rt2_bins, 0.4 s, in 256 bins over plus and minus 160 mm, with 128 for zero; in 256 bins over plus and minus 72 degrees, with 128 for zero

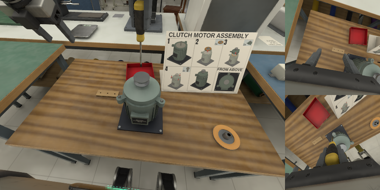R 480 53 366, 0 0 -100, -36 -93 0, 29. L 467 321 318, 41 2 -91, 4 -100 0, 70. Base. Head 6 51. Camera 116 8 489, 63 7 -78, 11 -99 0

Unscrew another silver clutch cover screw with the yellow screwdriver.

0 129 119 126 128 128 64 254 128 128 128 128 128 128 94 128 128 128 128 128
